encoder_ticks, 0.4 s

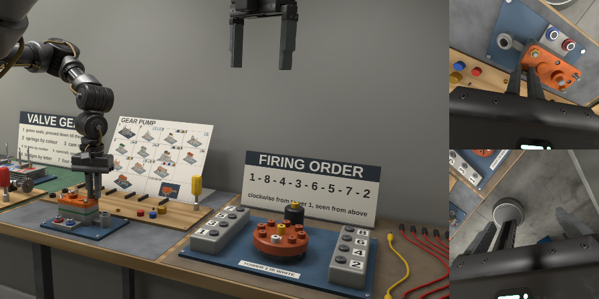R joints -31 146 40 90 -82 46 128, 499 -389 487, 0 0 -100, 0 -100 0, 110. L joints 93 31 -120 118 -63 -11 39, 426 226 87, 0 0 -100, -71 70 0, 12. Torso joints 866. Camera 36 -891 484, 60 77 -22, 79 -61 3
1700,3715,2499,3075,1110,2570,3504,110,3104,2399,681,3393,1327,1922,2496,12,866

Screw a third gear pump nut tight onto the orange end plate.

1699,3716,2499,3073,1110,2570,3502,110,3123,2388,645,3392,1360,1925,1882,8,865
